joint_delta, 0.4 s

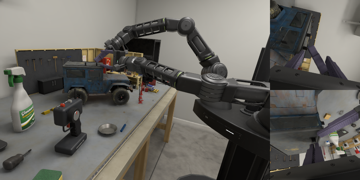R joints 8 24 -30 72 42 44 -67, 683 -492 277, 76 10 -65, -12 99 0, 4. L joints -23 100 84 40 21 -12 147, 649 -465 291, 58 -82 0, -1 -1 100, 71. Torso joints 575. Camera 802 453 409, -36 -88 -31, -93 35 8

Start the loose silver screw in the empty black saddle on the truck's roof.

R501501501498501498497507 L497493466495547497493504
